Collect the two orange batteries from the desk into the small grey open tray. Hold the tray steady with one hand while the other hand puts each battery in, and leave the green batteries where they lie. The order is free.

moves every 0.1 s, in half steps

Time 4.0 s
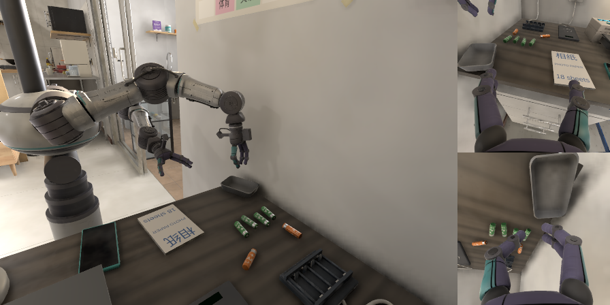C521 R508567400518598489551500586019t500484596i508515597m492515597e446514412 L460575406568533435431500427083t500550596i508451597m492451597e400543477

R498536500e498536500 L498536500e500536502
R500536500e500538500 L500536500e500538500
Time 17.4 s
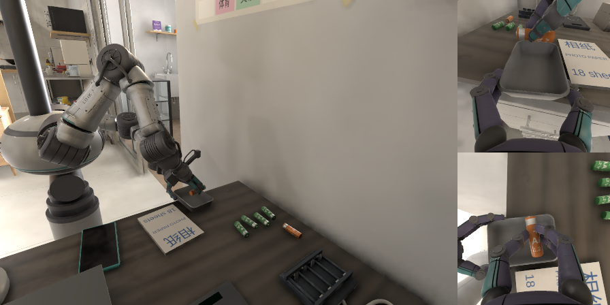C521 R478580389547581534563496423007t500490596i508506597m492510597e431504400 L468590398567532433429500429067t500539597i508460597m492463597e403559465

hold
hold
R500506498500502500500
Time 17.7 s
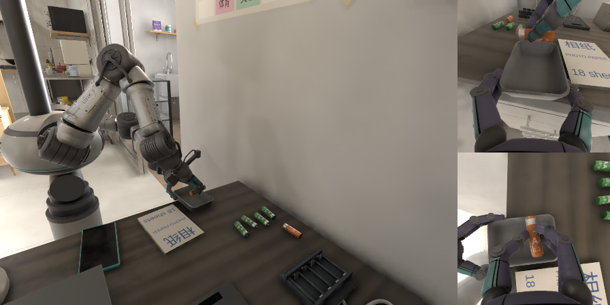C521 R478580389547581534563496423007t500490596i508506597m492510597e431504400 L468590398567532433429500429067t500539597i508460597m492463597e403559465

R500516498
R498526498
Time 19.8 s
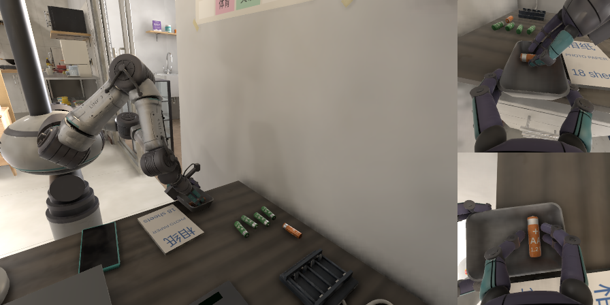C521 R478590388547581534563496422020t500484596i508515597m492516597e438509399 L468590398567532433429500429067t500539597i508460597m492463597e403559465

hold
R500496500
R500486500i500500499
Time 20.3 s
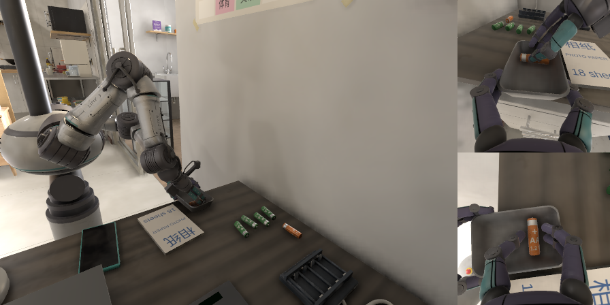C521 R478587388547581533562496422021t500484596i508515597m492517597e436507399 L468590398567532433429500429067t500539597i508460597m492463597e403559465

R528454488501514494500m500499500
R551458479500526488500m500498500
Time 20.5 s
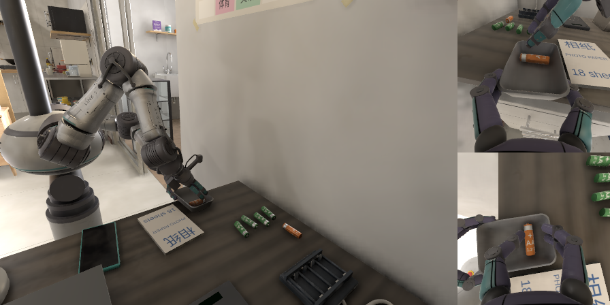C521 R481582386551580531558495419021t500484596i508515596m492517597e433505398 L468590398567532433429500429067t500539597i508460597m492463597e403559465

R568470474501536484500
R579484469501542484500
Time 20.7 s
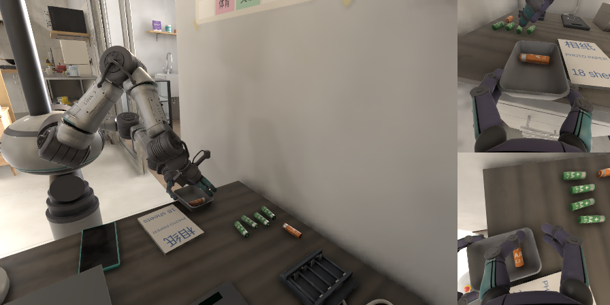C521 R489578384559577524547491412020t500484596i508515596m492516597e434505399 L468590398567532433429500429067t500539597i508460597m492463597e403559465

R585492466499544484500
R587496466494542483500
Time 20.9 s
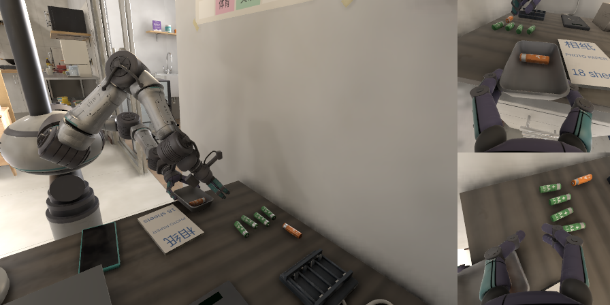C521 R498577380567573513531489406020t500484596i508515596m492515597e437508399 L468590398567532433429500429067t500539597i508460597m492463597e403559465

R587500468494542481500
R587500468492542481500e535538493
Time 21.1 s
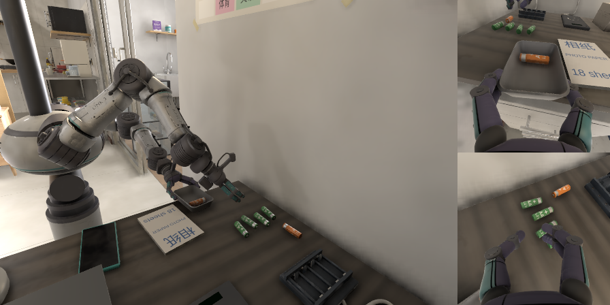C521 R508577376573569500515485402020t500484596i508515596m492515597e441513400 L468590398567532433429500429067t500539597i508460597m492463597e403559465

R587500468491542484500e536536478
R587500466491542486500e539546480
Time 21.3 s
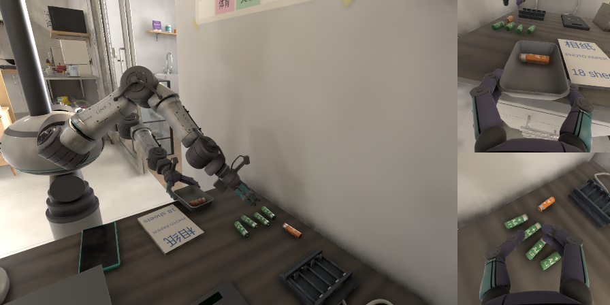C521 R518577372576564486498481402020t500484596i508515596m492515597e445517398 L468590398567532433429500429067t500539597i508460597m492463597e403559465

R585500468491540486500
R584500471489538488500
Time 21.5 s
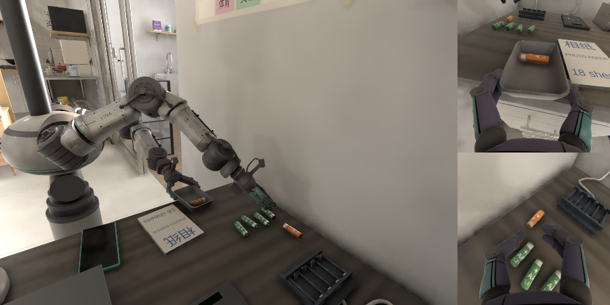C521 R527578368576559472482478404020t500484596i508515596m492515597e450523396 L468590398567532433429500429067t500539597i508460597m492463597e403559465

R568498474490532490500
R547496480492522491500
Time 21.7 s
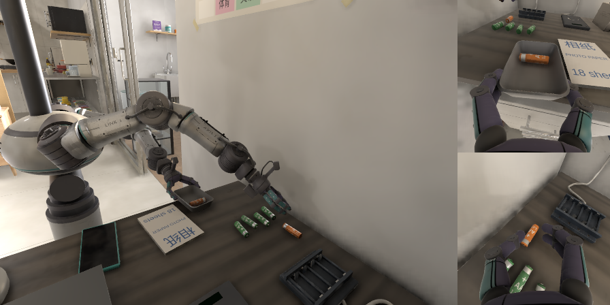C521 R535578365573555461469476408020t500484596i508515596m492515597e454531393 L468590398567532433429500429067t500539597i508460597m492463597e403559465

R529496490495512495500
R511498496498506498500
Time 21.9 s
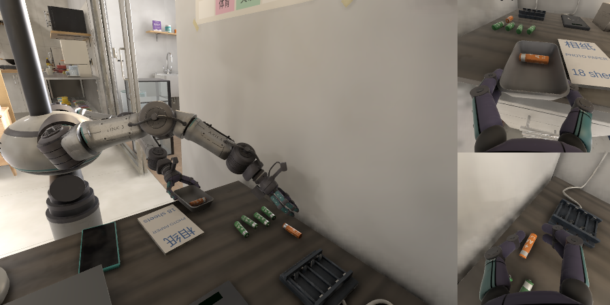C521 R538578363572553456464474410020t500484596i508515596m492515597e455535391 L468590398567532433429500429067t500539597i508460597m492463597e403559465

R502498500
hold
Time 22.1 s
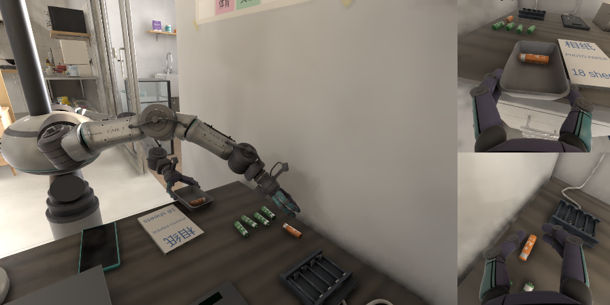C521 R538577363572553455463474411020t500484596i508515596m492515597e456536391 L468590398567532433429500429067t500539597i508460597m492463597e403559465

hold
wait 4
R498508500t500497500i500504500m500504500
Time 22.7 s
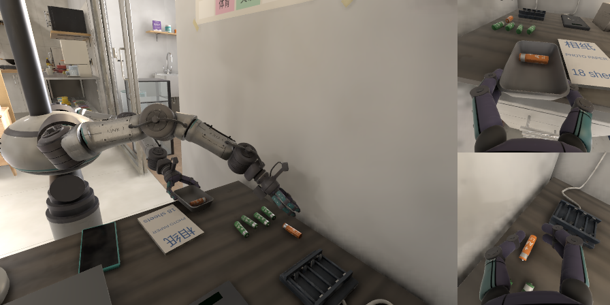C521 R538577363572553455463474411020t500484596i508515596m492515597e456536391 L468590398567532433429500429067t500539597i508460597m492463597e403559465

R498522500500502500500t500495500i500506500m500506500
R500540500t500495500
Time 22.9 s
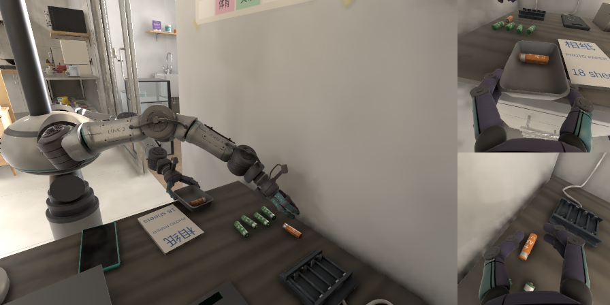C521 R538580363572553455463474411025t500481596i508518596m492518597e456537391 L468590398567532433429500429067t500539597i508460597m492463597e403559465

R500550500500502500500
R498546500500502500500
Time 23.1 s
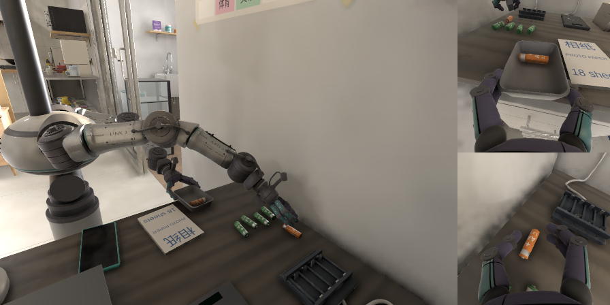C521 R538585363571553454462474411031t500479596i508520596m492521597e457542392 L468590398567532433429500429067t500539597i508460597m492463597e403559465

R498536500
R498522500
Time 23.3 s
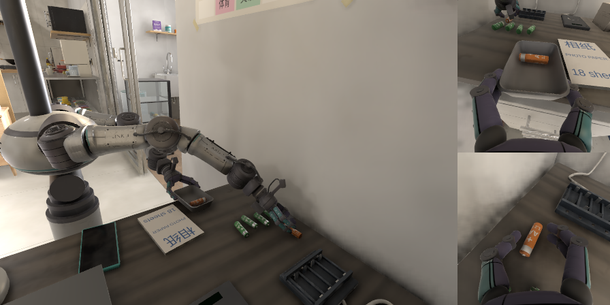C521 R538589363571553454462474411031t500478596i508521596m492521597e457545392 L468590398567532433429500429067t500539597i508460597m492463597e403559465

R500512498
hold
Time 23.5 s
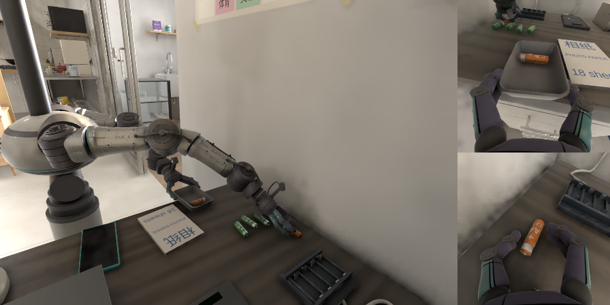C521 R538591363571553454462474411032t500478596i508521596m492521597e457546392 L468590398567532433429500429067t500539597i508460597m492463597e403559465

hold
hold
Rt500504500i500497500m500497500
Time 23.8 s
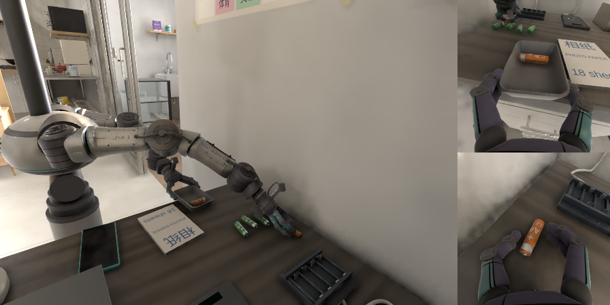C521 R538591363571553454462474411031t500478596i508521596m492521597e457546392 L468590398567532433429500429067t500539597i508460597m492463597e403559465

R498498500t500505500i500495500m500495500
R498500500t500505500
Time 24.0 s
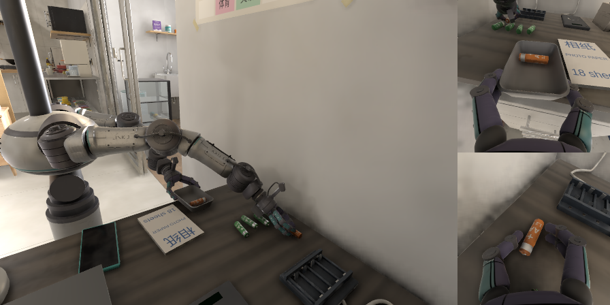C521 R538591363571553454462474411025t500482596i508518596m492518597e457546392 L468590398567532433429500429067t500539597i508460597m492463597e403559465

Rt500505500i500496500m500495500
R500502500t500505500i500496500m500495500
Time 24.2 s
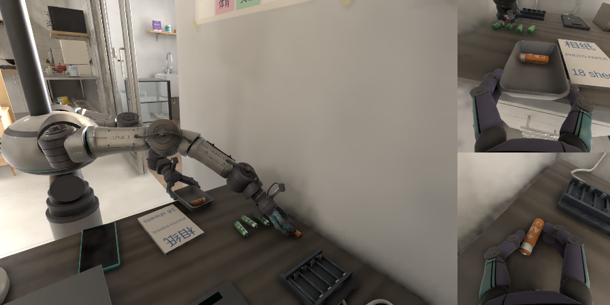C521 R538591363571553454462474411020t500485596i508516596m492516597e457546393 L468590398567532433429500429067t500539597i508460597m492463597e403559465

Rt500505500i500496500m500495500
Rt500505500i500496500m500495500
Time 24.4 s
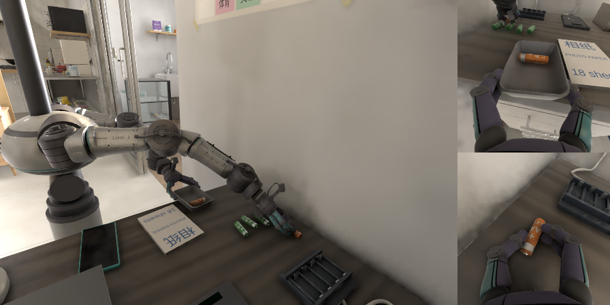C521 R538591363571553454462474411014t500487596i508513596m492513597e457546392 L468590398567532433429500429067t500539597i508460597m492463597e403559465

R500500500t500505500i500496500m500495500
Rt500505500i500496500m500495500
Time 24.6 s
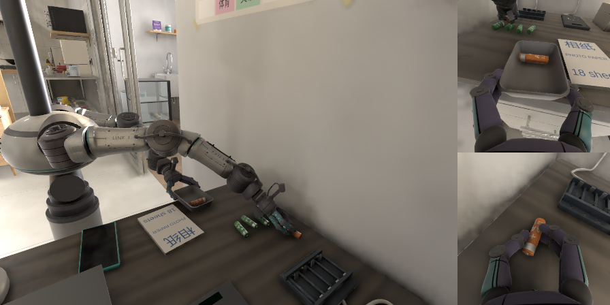C521 R538591363571553454462474411010t500490596i508511596m492511597e457547392 L468590398567532433429500429067t500539597i508460597m492463597e403559465

Rt500501500i500496501m500499500
Ri500496500
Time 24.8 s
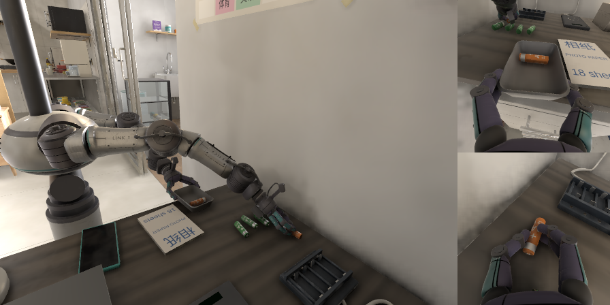C521 R538591363571553454462474411010t500490597i508510597m492511597e457547392 L468590398567532433429500429067t500539597i508460597m492463597e403559465

Rt500502499i500499500m500498499
Rt500508497i500497498m500494498
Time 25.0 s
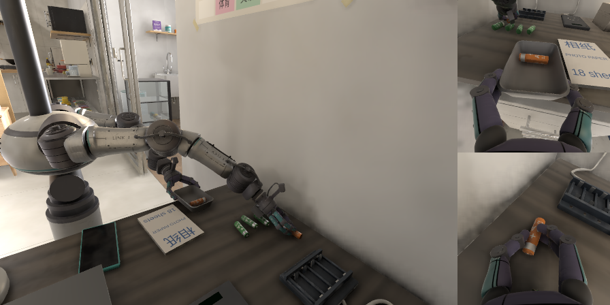C521 R538591363571553454462474411009t500490597i508509597m492511597e457547392 L468590398567532433429500429067t500539597i508460597m492463597e403559465

R500498500t500512495i500494497m500492497
R500488500t500513494i500492496m500489496
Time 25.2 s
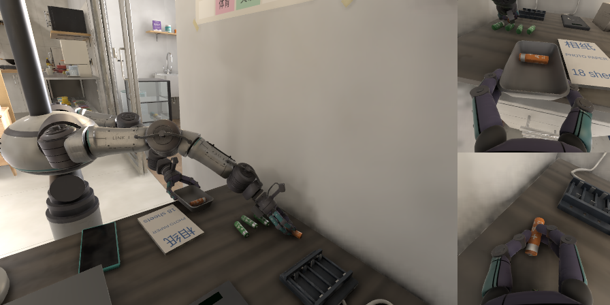C521 R538591363571553454462474411005t500493596i508507596m492511597e457547392 L468590398567532433429500429067t500539597i508460597m492463597e403559465

R498476500t500511495
R493456504500492500500i500497499m500486494
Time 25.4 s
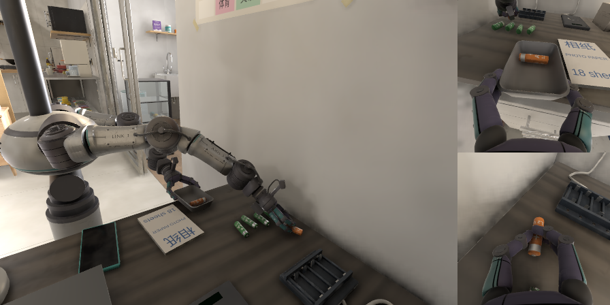C521 R538588363571553454462474411002t500494595i508503594m492512598e457544393 L468590398567532433429500429067t500539597i508460597m492463597e403559465

R483436508502480500500t500507497i500498500m500486494
R468426513504462499500t500505498i500500501m500487495
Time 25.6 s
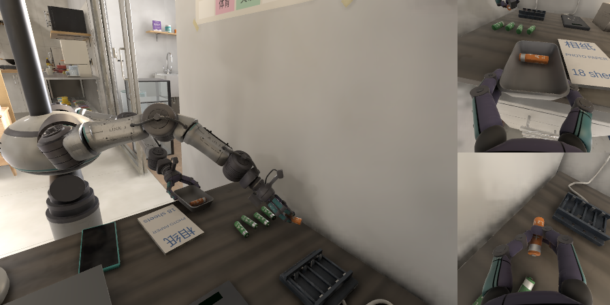C521 R536580365576553462471475408002t500494595i508502594m492512598e455537394 L468590398567532433429500429067t500539597i508460597m492463597e403559465

R457424517506448499500t500502499i500503501m500490496
R445430519508438498500t500502499i500504501m500491496
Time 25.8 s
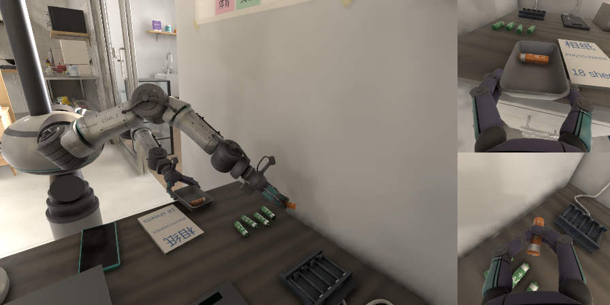C521 R531572367582553480492477403003t500493596i508503594m492512597e451525393 L468590398567532433429500429067t500539597i508460597m492463597e403559465

R437442523508434500500i500503501e448404425
R431462531508432500500i500501500e449426421
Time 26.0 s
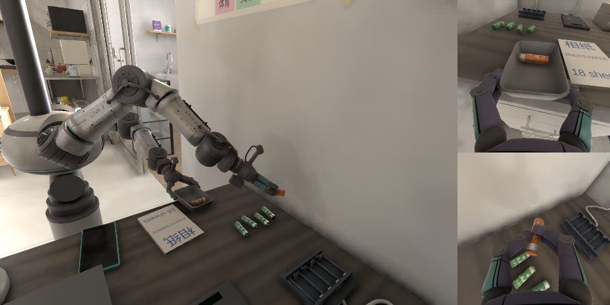C521 R524567370584554503516480403005t500492596i508505595m492511597e445514386 L468590398567532433429500429067t500539597i508460597m492463597e403559465

R426478536508430500500t500506498i500499500e453450432
R420490539507430503500t500507497i500498499m500491497
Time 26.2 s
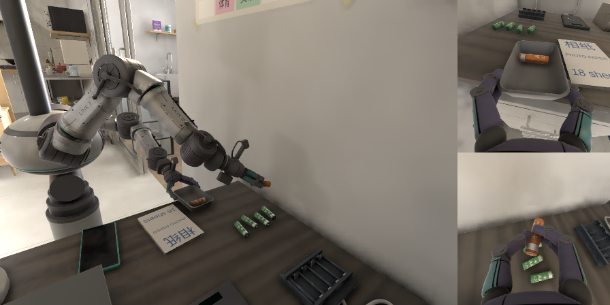C521 R515565375580554527541483411004t500492596i508504595m492511597e440508378 L468590398567532433429500429067t500539597i508460597m492463597e403559465

R416498540507432505500t500508497i500497499m500490497e471480467
R416500540505432505500t500509496i500498499m500489496e485488497
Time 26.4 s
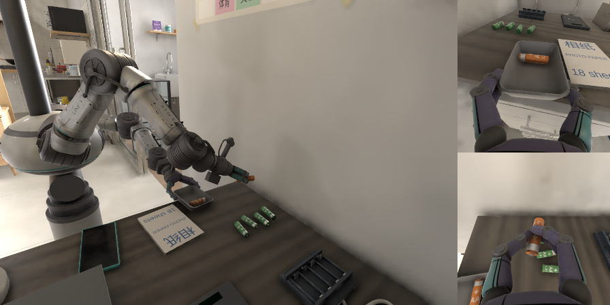C521 R506565379570554547563486424003t500493596i508503594m492512597e437506374 L468590398567532433429500429067t500539597i508460597m492463597e403559465

R418500539506430507500t500509496m500487495e495494505
R418502539506430507500e502500510
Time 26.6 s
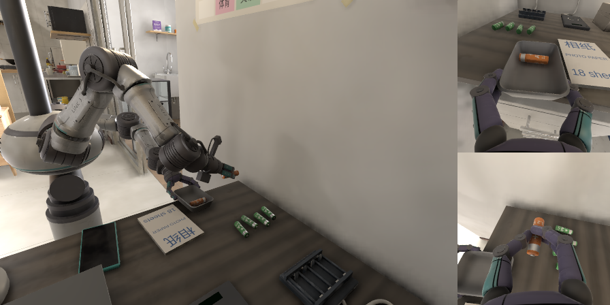C521 R497565384553554565581489442002t500494596i508502594m492512597e436505375 L468590398567532433429500429067t500539597i508460597m492463597e403559465

R420508539504432507500i500499500e507504507
R428522537502432508500m500486494
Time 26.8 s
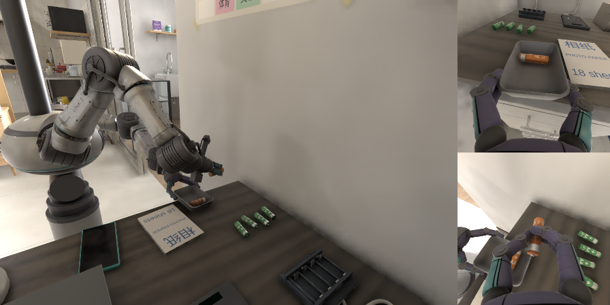C521 R488566388534555577593492465002t500494596i508502594m492512597e437505376 L468590398567532433429500429067t500539597i508460597m492463597e403559465

R435538534502432508500
R443550530502434508500t500506497i500501500m500487495
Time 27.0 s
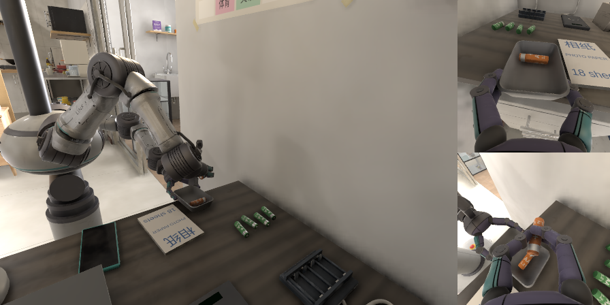C521 R482570391517555582598494483002t500494596i508501594m492512597e439508375 L468590398567532433429500429067t500539597i508460597m492463597e403559465

R450554527501440506500t500503499i500503501m500490496
R463544520501454504500t500502499i500504502m500491497
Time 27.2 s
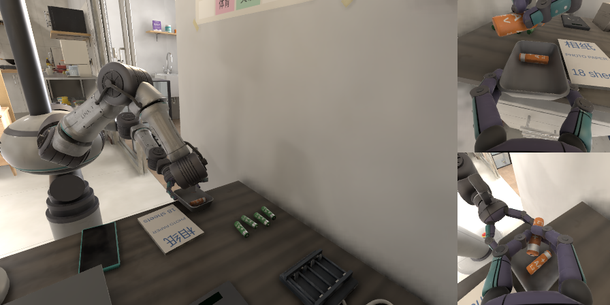C521 R475577395492555583599497511003t500493596i508503594m492512597e444512376 L468590398567532433429500429067t500539597i508460597m492463597e403559465

R476530513501470504500
R489514506498486502500
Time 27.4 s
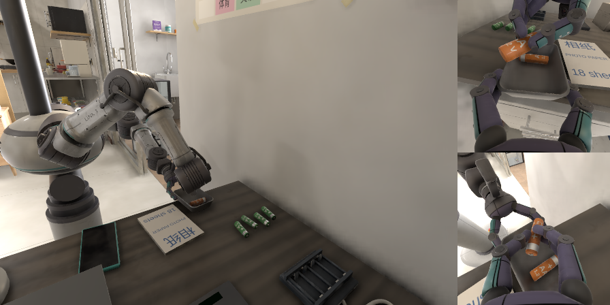C521 R473580396484554582598499520005t500492596i508504595m492511597e446515376 L468590398567532433429500429067t500539597i508460597m492463597e403559465

Rt500505498i500501500
R500500500500500500500t500506498
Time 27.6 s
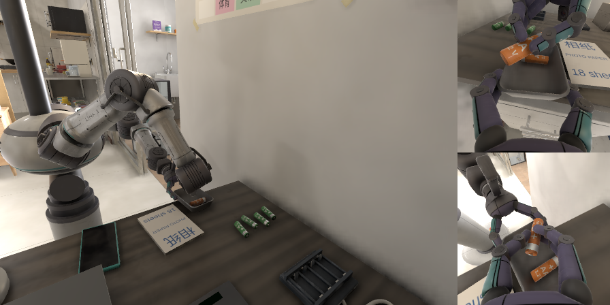C521 R473580396484555582598499521005t500492596i508505595m492511597e446515377 L468590398567532433429500429067t500539597i508460597m492463597e403559465

Rt500505498m500493497
hold
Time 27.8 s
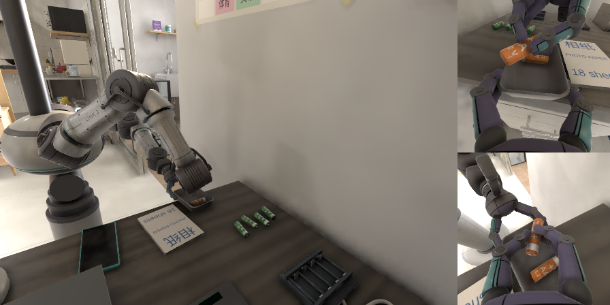C521 R473580396483555582598499521005t500492596i508505595m492511597e446515377 L468590398567532433429500429067t500539597i508460597m492463597e403559465

R498506500498498498500m500492497
R498514500495496497500
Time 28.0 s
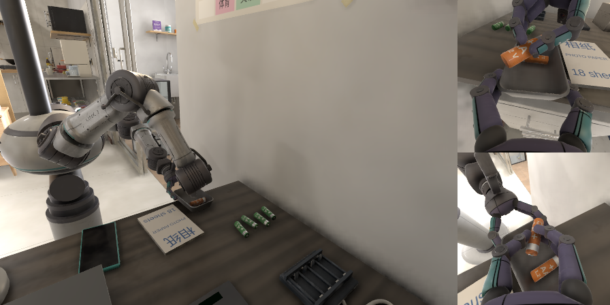C521 R473581396483556581598498522005t500492596i508505595m492511597e446516377 L468590398567532433429500429067t500539597i508460597m492463597e403559465

R498526500495496495500e506510499
R498534500493494493500e508514498
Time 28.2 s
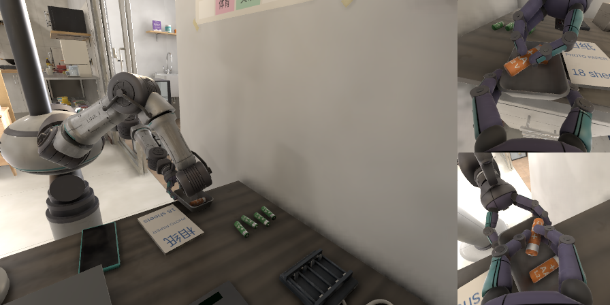C521 R473584396483558580597497523005t500492596i508505595m492511597e447517377 L468590398567532433429500429067t500539597i508460597m492463597e403559465

R498530500493494495500
R498524500
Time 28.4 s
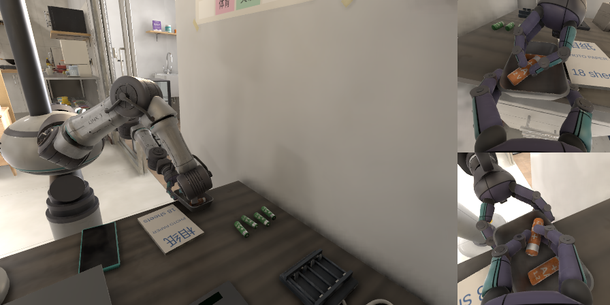C521 R473588396482560578597496526005t500492596i508505595m492511597e448518377 L468590398567532433429500429067t500539597i508460597m492463597e403559465

R500516500500500498500
R500508500
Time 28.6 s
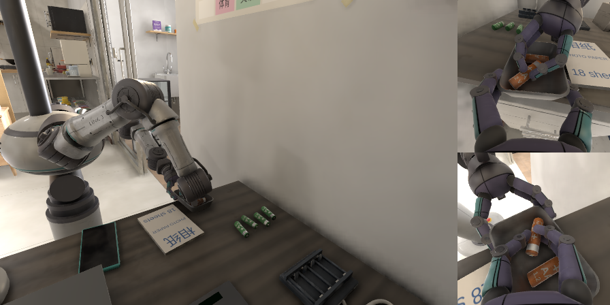C521 R473589396482560578597495525005t500492596i508505595m492511597e449520377 L468590398567532433429500429067t500539597i508460597m492463597e403559465

Rm500491497
Rt500506498i500499500
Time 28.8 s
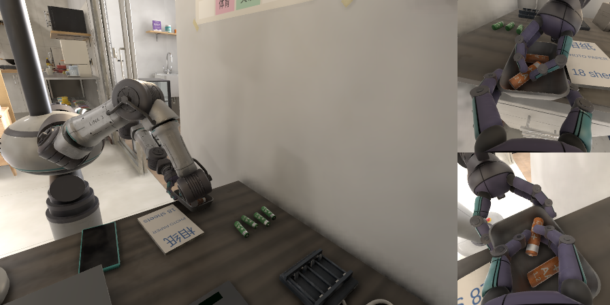C521 R473589396482560578597495525005t500492596i508505595m492511597e449520377 L468590398567532433429500429067t500539597i508460597m492463597e403559465

Rt500507497i500498500m500490496
hold
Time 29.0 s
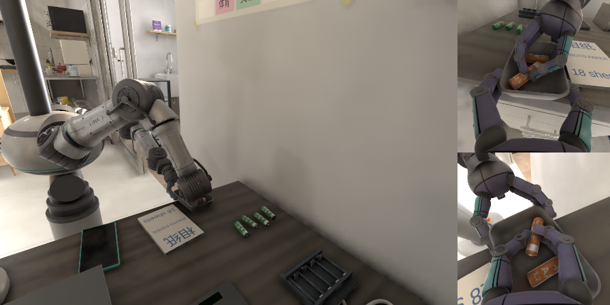C521 R473589396482560578597495525005t500492596i508505595m492511597e449520377 L468590398567532433429500429067t500539597i508460597m492463597e403559465

Rt500505498i500499500m500492497
Rt500502499m500497499
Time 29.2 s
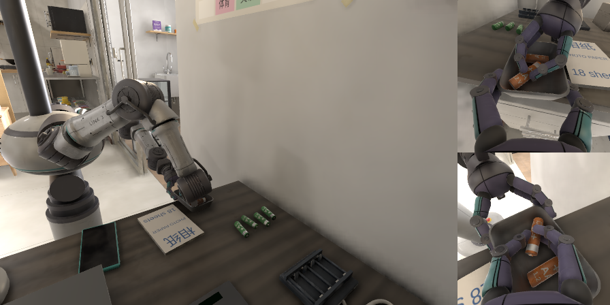C521 R473589396482560578597495525005t500492596i508505595m492511597e449520377 L468590398567532433429500429067t500539597i508460597m492463597e403559465

Rt500499500i500501500m500501500
hold
